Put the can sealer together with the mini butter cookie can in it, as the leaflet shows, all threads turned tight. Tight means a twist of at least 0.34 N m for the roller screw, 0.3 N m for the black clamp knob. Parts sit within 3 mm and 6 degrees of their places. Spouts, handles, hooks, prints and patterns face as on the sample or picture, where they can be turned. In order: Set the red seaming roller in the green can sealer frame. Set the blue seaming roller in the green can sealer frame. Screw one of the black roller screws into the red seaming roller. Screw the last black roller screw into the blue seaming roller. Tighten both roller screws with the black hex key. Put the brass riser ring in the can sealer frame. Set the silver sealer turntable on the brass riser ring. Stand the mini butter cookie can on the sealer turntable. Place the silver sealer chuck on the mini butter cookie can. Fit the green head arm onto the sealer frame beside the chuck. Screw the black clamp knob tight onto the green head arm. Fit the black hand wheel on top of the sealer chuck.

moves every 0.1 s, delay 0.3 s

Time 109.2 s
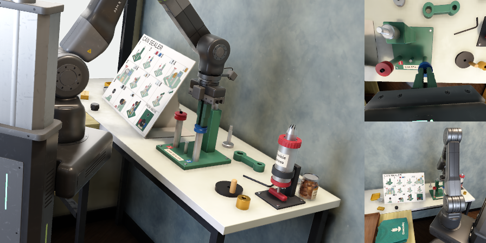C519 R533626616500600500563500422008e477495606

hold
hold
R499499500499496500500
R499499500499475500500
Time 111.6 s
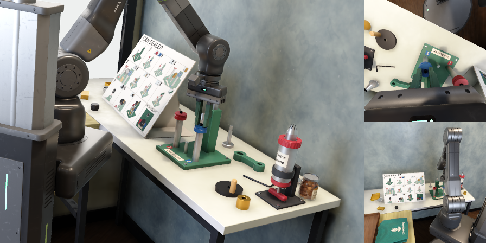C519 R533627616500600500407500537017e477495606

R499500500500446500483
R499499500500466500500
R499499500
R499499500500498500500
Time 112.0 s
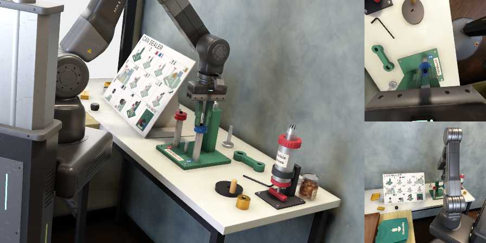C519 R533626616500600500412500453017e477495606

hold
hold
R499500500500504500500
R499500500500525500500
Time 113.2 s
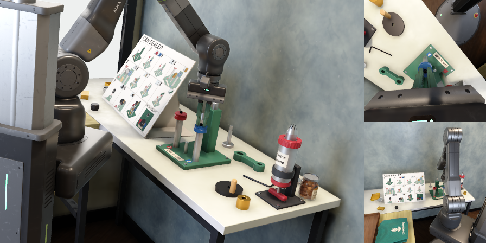C519 R533626616500600500402500522009e476495606

R500500500500559499500
R500500500500559499500
R500500499500558499500
R500500499500558499500
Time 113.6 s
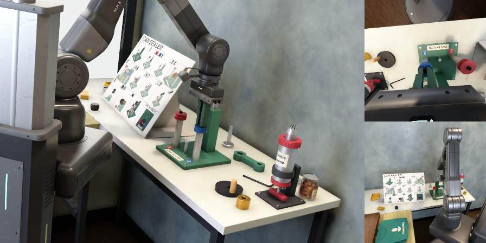C519 R533626616500600500454500589009e477495606

R500500499500558499500
R500500499500558499500
R500500499500558499500
R500500499500558499500
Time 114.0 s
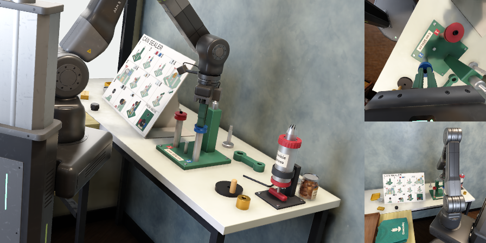C519 R533626616500600500540500592009e477495606

R500500499500559499500
R500500499500559499500
R499500499500558499500
R499500499500558499500
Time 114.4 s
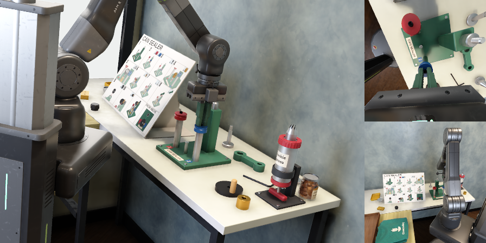C519 R533626616500600500596500529009e477495606

R499500499500555499500
R500500500500534500500
R500500500500512500500
hold
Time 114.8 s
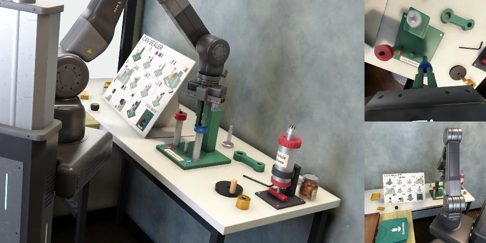C519 R533627616500600500583500444009e477495606

hold
R500500500500500499514
hold
hold
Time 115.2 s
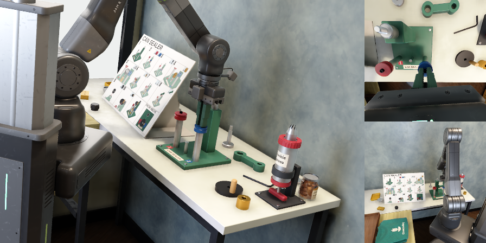C519 R533627616500600500562500422008e477495606

hold
hold
hold
R499493499
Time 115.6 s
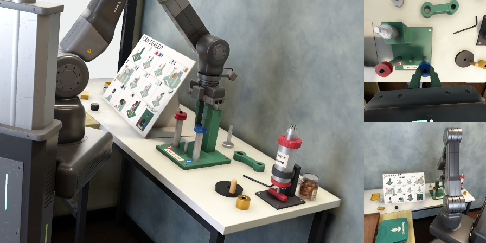C519 R533627616500600500562500422022e477495606

R499485499500499500540
R501477499500495500540
R504474499500489500540
R505479498500485500540
R505486498500483500500
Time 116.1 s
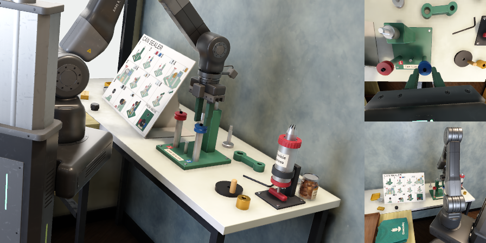C519 R533624616500600500563500422043e475494605

R507491498500481500500
R509494497500478500500
R510499496500475500500
R512504495500471500500
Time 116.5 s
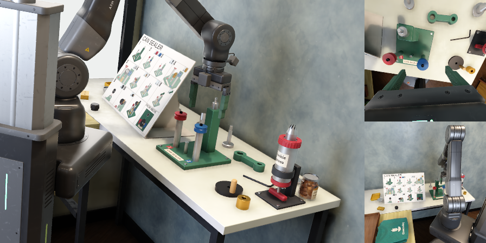C519 R535615615500600500577500437102e470491602

R517511494500462500500
R522517493500455500500
R523520491500451500500
R524521491500449500500
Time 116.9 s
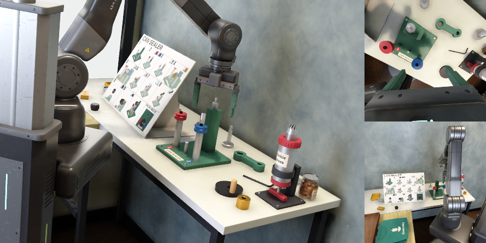C519 R540614613500600500595500470102e473492602

R524521491500448499500
R524521492500448499500
R524520491500448500500
R524521491500448500500
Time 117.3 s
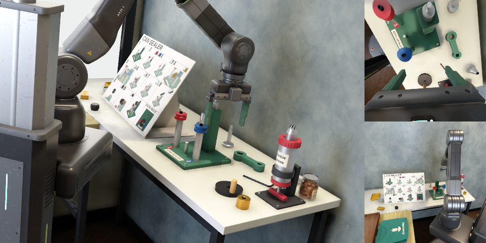C519 R551623610500600500591500541102e485499603

R524521491500448500500
R524521491500448499500
R525520491500448499500
R524520491500449499500
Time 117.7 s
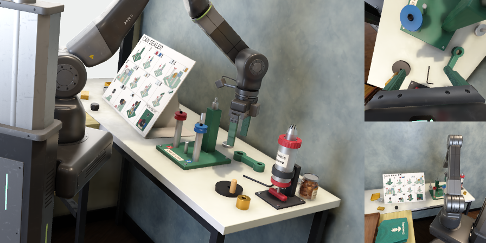C519 R562632606499600500536500593102e498507604

R522519492500452500500
R520517493500458500500
R514512495500469499500
R508507497500480499500
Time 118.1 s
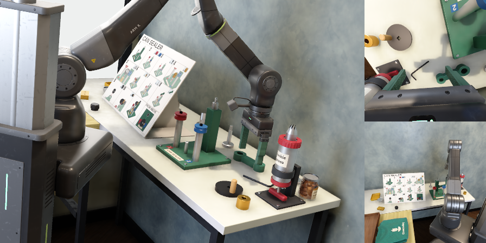C519 R573642602500600500460500592102e508516603

R503502499
R500500500500498500500
R499499500
hold
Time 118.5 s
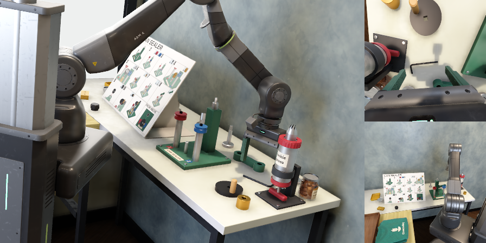C519 R580648600500600500422500562102e514523602

R499500499
R499505499
R499511500
R500517500
R501519500499501499500
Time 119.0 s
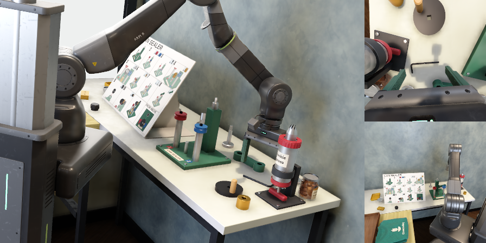C519 R580648600500600500420500561102e515523602

R500517499
R499513500
R499508500
R499505500
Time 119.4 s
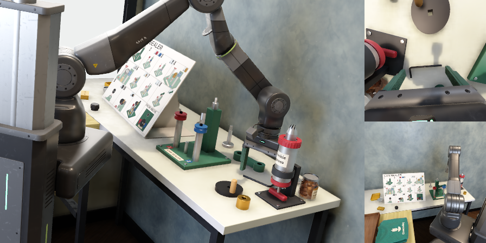C519 R580656599500600499421500561102e518528603

hold
hold
R499500500500500500484
hold
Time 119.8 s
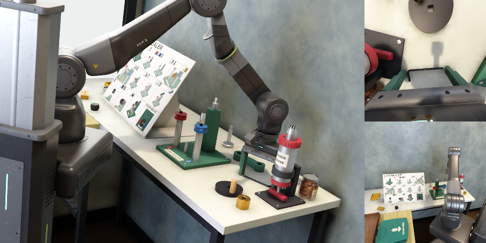C519 R580659599500600499421500561102e520530603

hold
hold
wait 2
R500497499
R500491499500500499492
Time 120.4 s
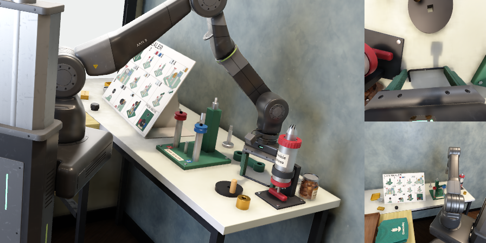C519 R580659600500600500421500561094e520530603

R497483500500506500500
R492478501500517500500
R488478503500529500500
R484481503500540500500
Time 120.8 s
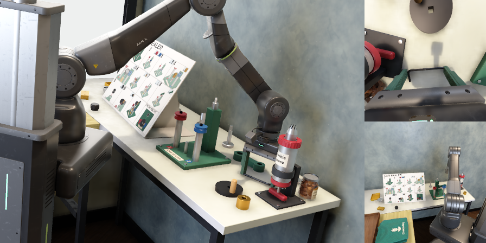C519 R580657599500600500422500562094e519529603

R482483504500548500500
R481483504500551500500
R480482504500551501500
R480483504501551501500
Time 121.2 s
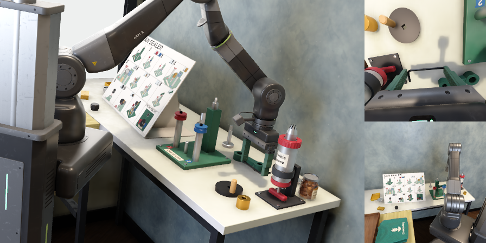C519 R575648600500600500461500592094e513522603

R479483505503545505500
R477483506506535513500
R477482506510528517500
R478482507513524517500
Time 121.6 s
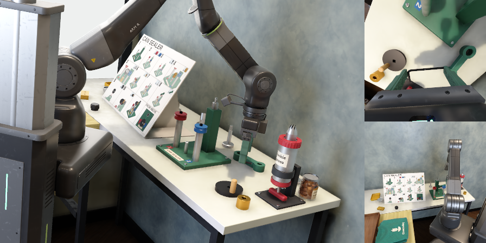C519 R567641602499600501535500594094e506514603

R478481509515523516500
R478481509516522514500
R480480509517521512500
R480480509517521511500
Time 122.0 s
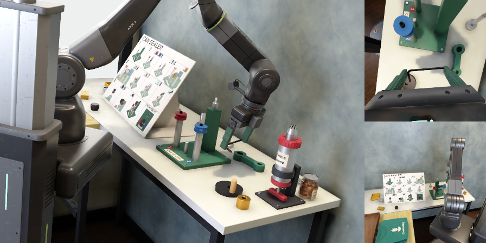C519 R557634605479596521571500571094e504511598

R481480509517521509500
R482480508518520507500
R482481508518519506500
R483481509518519505500
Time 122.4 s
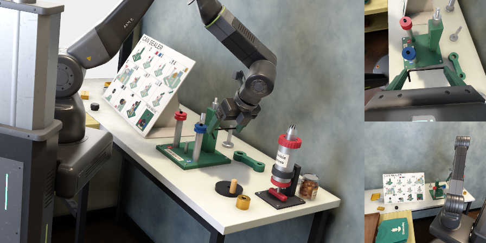C519 R548625610475583550590500544094e501508590

R484482510517519504500
R485484510517519502500
R485488511517519500500
R485491512517518499500
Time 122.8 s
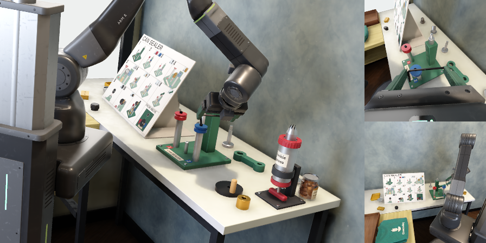C519 R541617613488564576599500516094e495503582

R486493514517518498500
R487495515517518497500
R487498516516517496500
R487500517516517495500
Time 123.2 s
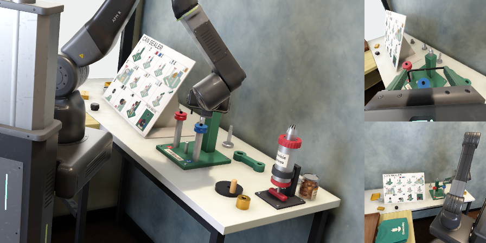C519 R535612618512543590599500487094e491501576

R488501517515517495500
R488502516514517494500
R490503515512515493500
R493504512510512494500
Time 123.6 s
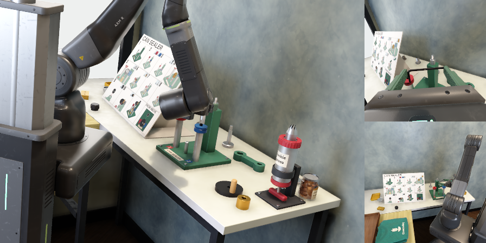C519 R530612625538519590592500461094e497505572

R497506509506507496500
R500509508503503498500
R501508507
R500504504
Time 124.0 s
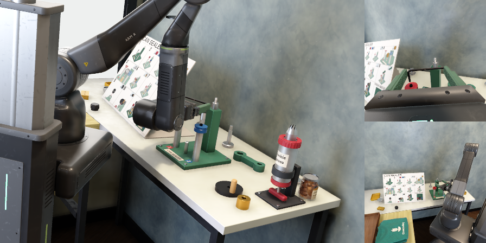C519 R526613631557501582582500443094e513520572

hold
hold
R499503499500501500500
R499506498
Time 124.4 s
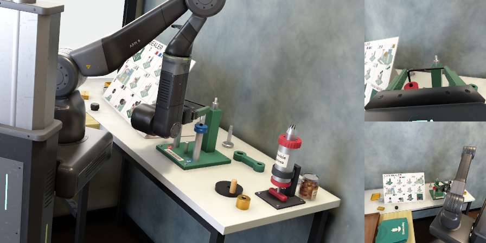C519 R527616633558499581581500442094e519527575

R499506499
R499504500500500499500
R499502501
R500501502
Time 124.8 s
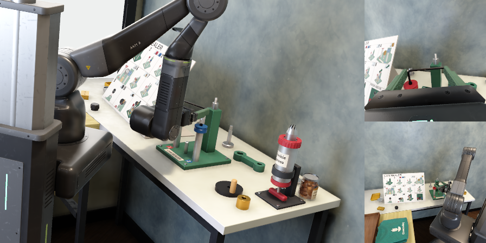C519 R527618632559499581581501441094e520529574

R500501503
R500502503
hold
R499502500
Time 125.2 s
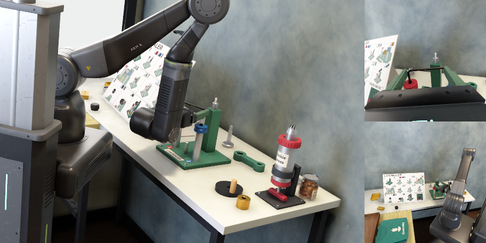C519 R527618633559498581581500441094e521531574

R499501499
hold
R499500500499500500500
hold
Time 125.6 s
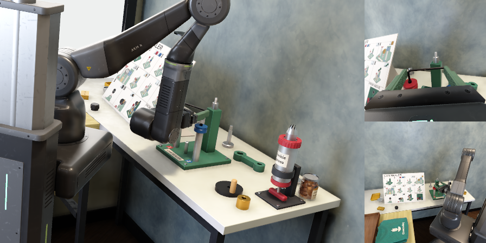C519 R527619633559498581581500441094e522531574

R499500499499501500500
R498500498499505500500
R497500497500509500500
R497500496500510500500
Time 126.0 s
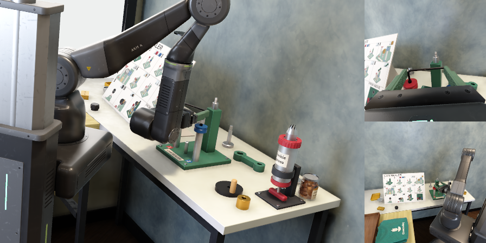C519 R527619633559499580580500441094e522531574

R497500496499510500500
R496500496499511499500
R496500496500512499500
R496500497500512500500
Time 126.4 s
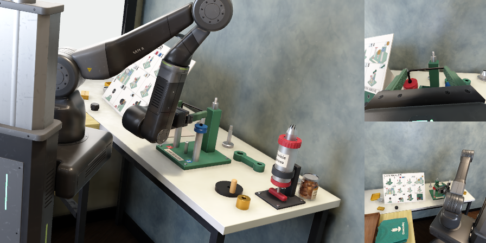C519 R526619632569499573573500431094e524535575

R496500497499511500500
hold
hold
hold
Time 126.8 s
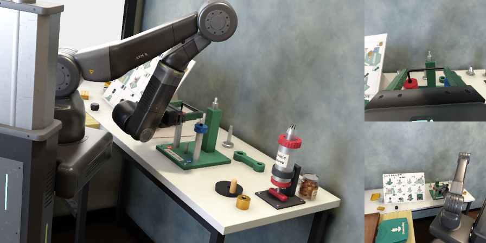C519 R525619631580499560560500420094e528542581

R499500499500503500500
R498500498500504500500
hold
hold
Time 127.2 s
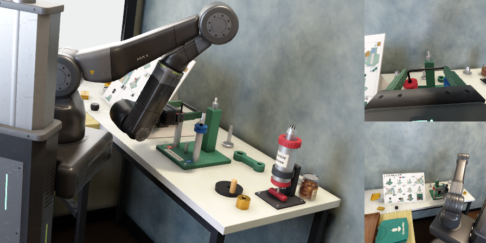C519 R525619630582499558558500418094e529544583

R500500500499498499500
R501500501499494500500
R501497501500495500500
R500492500
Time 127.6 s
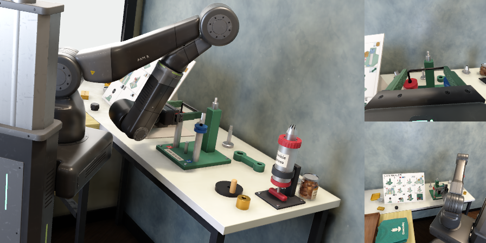C519 R525619630582499557557500418094e530545584

R501485497500498500500
R504480495500496500500
R511479488500490500500
R517482481500484500500
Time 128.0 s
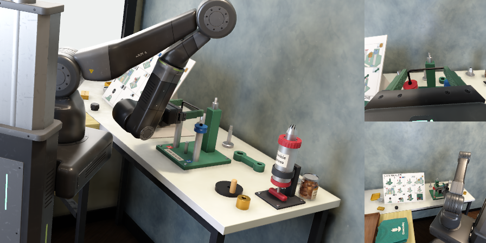C519 R525617630579499562562500421094e527540580

R520488475500480500500
R522494474499480500500
R523503474499480500500
R521510476499481500500
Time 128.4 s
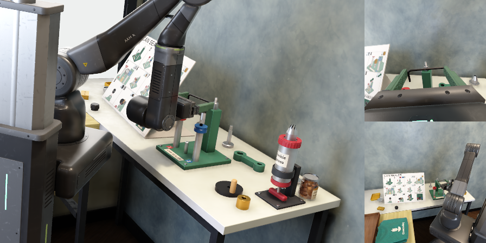C519 R531609624566498575575500434094e513520570

R516513482499485500500
R511512490500490500500
R506511499500495500500
R503510505
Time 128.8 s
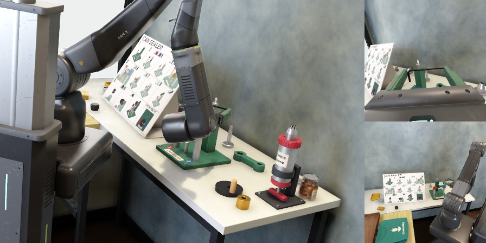C519 R541611613541499591591500459094e507517561

R501506505
hold
hold
R499499501
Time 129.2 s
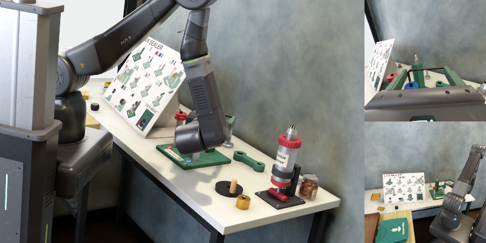C519 R544616612535500594594500465094e511522560

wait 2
R499503500
R500506500500500501500
R500506501
R499504501
